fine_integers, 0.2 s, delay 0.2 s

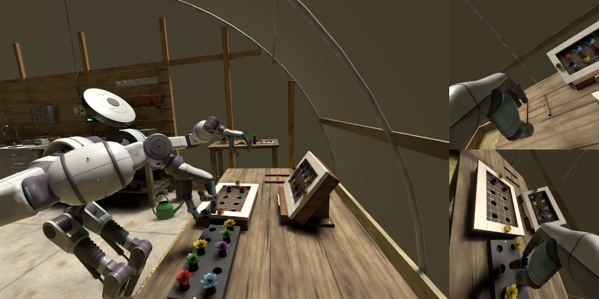R 733 -319 130, 24 -24 -94, 70 71 0, 23, tips 21 27 153, 22 87 155, 9 54 86. L 774 332 197, 34 6 -94, -93 -16 -34, 50, tips 21 -23 154, 33 -93 154, 9 -93 154. Base. Camera 950 -925 445, -22 96 -18, 98 21 -6
73250,-31858,13024,10728,26030,-1828,2312,2128,2705,15342,2223,8668,15514,874,5447,8562,77422,33171,19727,-21885,18407,-3269,5006,2094,-2280,15355,3337,-9341,15436,906,-9311,15449,0,0,0

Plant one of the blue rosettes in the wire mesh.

74642,-24645,16459,10880,25958,-2000,699,2229,3199,15242,2322,8175,15415,870,5455,8560,77441,33195,19668,-21891,18411,-3267,5031,2109,-2263,15357,3335,-9347,15433,902,-9368,15444,0,1,0
